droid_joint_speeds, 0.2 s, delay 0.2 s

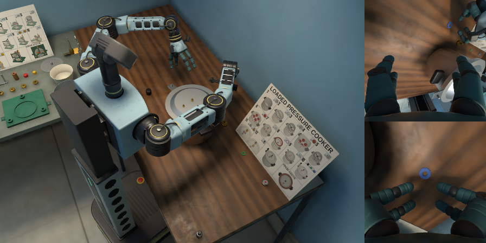R joints 85 7 -96 44 91 -81 10, 604 -82 44, 0 0 -100, 89 45 0, 35, tips 19 -25 110, 19 25 110, -19 26 110, -19 -25 110. L joints 96 48 -90 91 -65 79 -41, 504 138 185, -5 -43 -90, 14 -90 42, 112, tips 18 66 131, 19 -66 131, -19 -66 131, -19 66 131. Torso joints 650. Base. Camera -290 -797 1282, 40 47 -78, 76 -65 0

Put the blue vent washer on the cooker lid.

[-0.24, -0.15, -0.03, -0.27, -0.09, 0.20, -0.10, 0.69, 0.000, 0.000, 0.000, 0.000, 0.000, 0.000, 0.000, 0.000, 0.000, 0.000, 0.000, 0.000, 0.00, 0.00, 0.00, 0.00, 0.00, 0.00, 0.00, 0.00, 0.000, 0.000, 0.000, 0.000, 0.000, 0.000, 0.000, 0.000, 0.000, 0.000, 0.000, 0.000, 0.000, 0.000, 0.000, 0.00]
